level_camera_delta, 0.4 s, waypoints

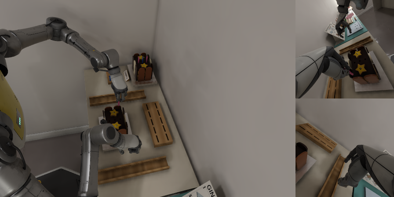R -12 916 467, 0 100 0, 97 0 25, 38, tips 12 13 134, 16 88 135, 7 47 80, -11 43 71. L -93 890 759, 1 100 -3, -55 3 84, 0, tips 17 -43 134, 26 -56 135, 7 -57 136, -11 -45 64. Base. Camera 1105, 6 75 65, 100 -8 0

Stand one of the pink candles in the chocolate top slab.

R500500499t500500500i500501500m499500500r500500500 L511521435500514499500t501495499i499503499m500504498r500500500 B500500500
